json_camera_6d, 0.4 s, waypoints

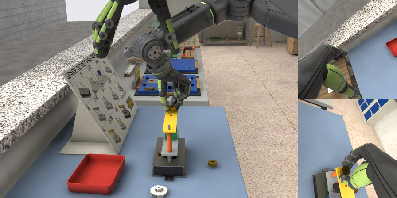R 69 21 1028, 3 94 33, 72 -25 65, 18, tips 16 29 124, 24 62 125, 6 62 125, -10 40 64, -22 39 58. L -16 -84 557, 3 94 33, 100 -1 -6, 96, tips 15 12 123, 21 -106 124, 4 -106 125, -13 -107 122, -28 -104 102. Base. Camera 513, -3 -94 -33
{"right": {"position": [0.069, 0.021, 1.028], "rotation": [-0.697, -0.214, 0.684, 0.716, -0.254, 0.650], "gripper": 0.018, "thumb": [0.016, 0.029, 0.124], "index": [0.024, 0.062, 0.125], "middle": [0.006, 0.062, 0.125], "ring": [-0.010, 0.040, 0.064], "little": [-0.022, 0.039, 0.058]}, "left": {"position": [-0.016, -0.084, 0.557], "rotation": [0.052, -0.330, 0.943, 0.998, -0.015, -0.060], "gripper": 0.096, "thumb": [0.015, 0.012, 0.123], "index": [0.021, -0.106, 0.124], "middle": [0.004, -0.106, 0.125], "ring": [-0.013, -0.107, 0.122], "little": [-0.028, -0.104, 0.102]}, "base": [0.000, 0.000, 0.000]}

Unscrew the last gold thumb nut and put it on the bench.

{"right": {"position": [0.069, 0.020, 1.028], "rotation": [-0.997, 0.056, -0.046, -0.062, -0.328, 0.943], "gripper": 0.003, "thumb": [0.016, 0.048, 0.118], "index": [0.022, 0.051, 0.121], "middle": [0.005, 0.053, 0.121], "ring": [-0.010, 0.040, 0.060], "little": [-0.020, 0.040, 0.055]}, "left": {"position": [-0.016, -0.085, 0.558], "rotation": [0.052, -0.330, 0.943, 0.998, -0.014, -0.060], "gripper": 0.096, "thumb": [0.015, 0.012, 0.123], "index": [0.021, -0.106, 0.124], "middle": [0.004, -0.106, 0.125], "ring": [-0.013, -0.107, 0.122], "little": [-0.028, -0.104, 0.102]}, "base": [0.000, 0.000, 0.000]}
